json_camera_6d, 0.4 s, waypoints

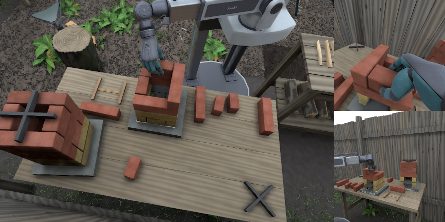R -23 -194 874, 39 52 76, -16 85 -50, 45, tips 15 15 122, 21 75 123, 4 75 123, -12 75 120, -28 74 107. Base. Camera 990, 4 -44 -90
{"arm": {"position": [-0.023, -0.194, 0.874], "rotation": [0.906, -0.074, -0.416, -0.159, 0.853, -0.498], "gripper": 0.045, "thumb": [0.015, 0.015, 0.122], "index": [0.021, 0.075, 0.123], "middle": [0.004, 0.075, 0.123], "ring": [-0.012, 0.075, 0.120], "little": [-0.028, 0.074, 0.107]}, "base": [0.000, 0.000, 0.000]}

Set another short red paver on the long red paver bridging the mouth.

{"arm": {"position": [-0.023, -0.194, 0.873], "rotation": [0.906, -0.074, -0.417, -0.159, 0.853, -0.497], "gripper": 0.064, "thumb": [0.012, 0.007, 0.122], "index": [0.020, 0.089, 0.123], "middle": [0.004, 0.089, 0.124], "ring": [-0.011, 0.091, 0.119], "little": [-0.027, 0.086, 0.105]}, "base": [0.000, 0.000, 0.000]}
